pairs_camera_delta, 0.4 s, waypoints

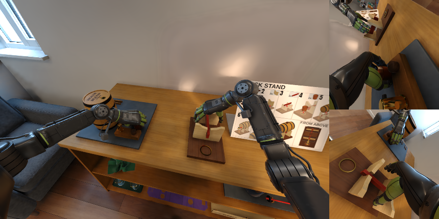R 219 55 637, 6 64 77, -99 -4 12, 96, tips 15 -12 123, 21 105 124, 4 106 125, -12 107 122, -28 103 103. L -146 86 702, 11 36 93, -99 8 9, 42, tips 15 -14 124, 21 -70 126, 4 -72 125, -12 -67 122, -27 -88 109. Base. Head 2 41. Camera 571, 0 -75 -66

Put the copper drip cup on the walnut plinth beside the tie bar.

R: position x=+0 y=+0 z=+0 thumb thumb_x=+0 thumb_y=+0 thumb_z=+0 index index_x=+0 index_y=+0 index_z=+0 middle middle_x=+0 middle_y=+0 middle_z=+0 ring ring_x=+0 ring_y=+0 ring_z=+0 little little_x=+0 little_y=+2 little_z=+0 | L: position x=+0 y=+0 z=+0 grip=-17 thumb thumb_x=+1 thumb_y=-17 thumb_z=-3 index index_x=+0 index_y=+8 index_z=-1 middle middle_x=+0 middle_y=+6 middle_z=-1 ring ring_x=+0 ring_y=+2 ring_z=+0 little little_x=+0 little_y=-2 little_z=+0 | base forward=+0 left=+0 turn_left=+0.0
